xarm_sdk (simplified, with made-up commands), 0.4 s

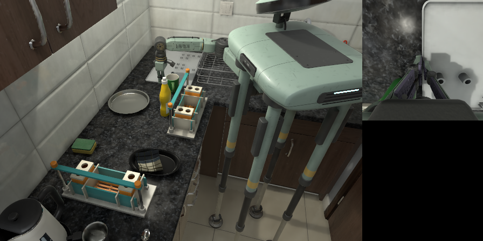R 681 386 23, 0 0 -100, 89 -45 0, 3. Base. Camera -719 579 907, 74 -17 -65, -22 -98 0
arm.set_servo_cartesian([680.9, 386.2, 22.6, -179.8, -0.2, 63.3])
arm.set_gripper_position(20)
base.move(0.0, 0.0, 0.0)

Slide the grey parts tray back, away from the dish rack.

arm.set_servo_cartesian([681.0, 386.1, 22.6, -179.8, -0.2, 63.3])
arm.set_gripper_position(1)
